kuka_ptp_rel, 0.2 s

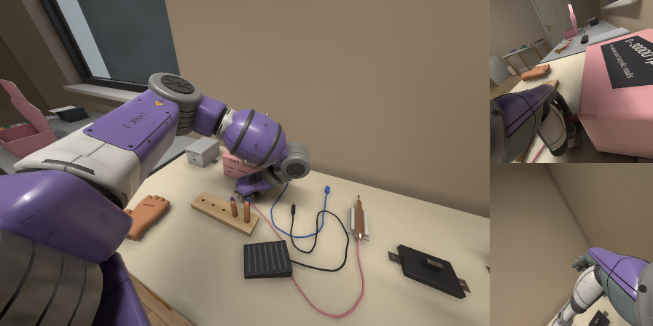R joints 128 68 -35 139 -103 88 -52, 434 -163 410, 53 73 -43, 81 -59 0, 96, tips 15 -12 123, 21 106 124, 4 106 125, -13 107 122. L joints 136 43 -123 102 -91 103 14, 468 307 -5, 16 15 -98, 69 -72 0, 1, tips 18 -34 105, 19 -57 107, 7 -44 71, -10 -40 63. Torso joints 307. Base. Head 43 36. Camera 182 60 404, 59 55 -58, 68 -73 0

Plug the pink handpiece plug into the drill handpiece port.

R: PTP_REL {A1 0.01, A2 -0.05, A3 -0.03, A4 -0.01, A5 -0.03, A6 0.02, A7 0.01}
L: PTP_REL {A1 0.13, A2 0.10, A3 -0.06, A4 0.49, A5 -0.35, A6 -0.01, A7 -0.32}
L: GRIP(0.5)
L: SET_thumb({thumb_x -0.5, thumb_y 5.3, thumb_z 3.1})
L: SET_index({index_x -0.4, index_y -4.4, index_z 3.3})
L: SET_middle({middle_x 0.0, middle_y 0.0, middle_z -0.9})
L: SET_ring({ring_x 0.0, ring_y 0.0, ring_z -1.4})
